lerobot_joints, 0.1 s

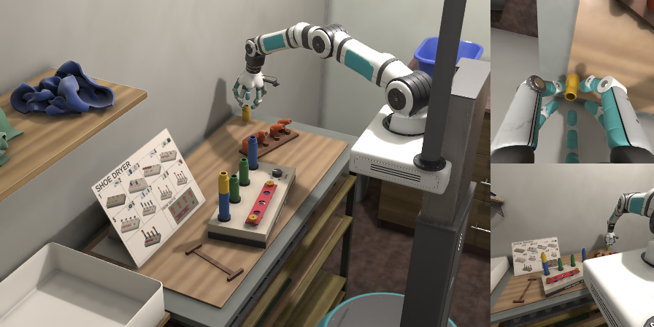R joints 25 75 41 1 52 -73, 769 -326 96, 18 -7 -98, 67 74 7, 47, tips 0 -32 147, 30 -10 146, 18 25 147, -18 25 146, -30 -10 147. Torso joints 788. Base. Camera -364 1903 1370, 39 -75 -53, -89 -46 0
{"j1.pos": 25.0, "j2.pos": 74.9, "j3.pos": 41.4, "j4.pos": 1.1, "j5.pos": 52.5, "j6.pos": -72.9, "grip.pos": 30, "thumb_x.pos": 0.0, "thumb_y.pos": -31.5, "thumb_z.pos": 146.8, "index_x.pos": 30.3, "index_y.pos": -10.0, "index_z.pos": 146.4, "middle_x.pos": 18.3, "middle_y.pos": 25.1, "middle_z.pos": 146.7, "ring_x.pos": -18.5, "ring_y.pos": 25.3, "ring_z.pos": 146.3, "little_x.pos": -30.1, "little_y.pos": -9.9, "little_z.pos": 146.7, "t1.pos": 787.8, "forward.pos": 0.0, "left.pos": 0.0, "turn_left.pos": 0.0}

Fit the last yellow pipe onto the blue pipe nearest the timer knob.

{"j1.pos": 25.0, "j2.pos": 76.2, "j3.pos": 40.0, "j4.pos": 1.1, "j5.pos": 52.7, "j6.pos": -72.9, "grip.pos": 28, "thumb_x.pos": 0.0, "thumb_y.pos": -29.5, "thumb_z.pos": 146.8, "index_x.pos": 28.8, "index_y.pos": -9.6, "index_z.pos": 146.4, "middle_x.pos": 17.3, "middle_y.pos": 23.6, "middle_z.pos": 146.7, "ring_x.pos": -18.2, "ring_y.pos": 24.8, "ring_z.pos": 146.3, "little_x.pos": -28.2, "little_y.pos": -9.4, "little_z.pos": 146.7, "t1.pos": 787.6, "forward.pos": 0.0, "left.pos": 0.0, "turn_left.pos": 0.0}
